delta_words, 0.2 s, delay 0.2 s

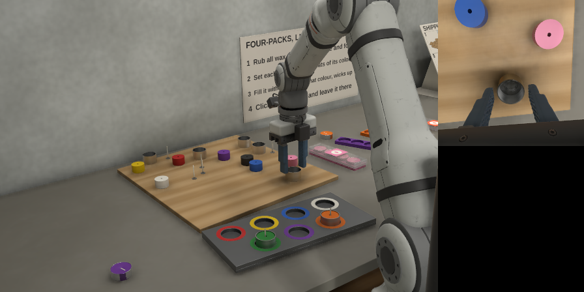R 156 480 1138, 0 100 0, 85 0 53, 48. Base. Camera 529, -2 35 94, 100 6 0

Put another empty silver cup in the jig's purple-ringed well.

R down 8 near 1 B500500500
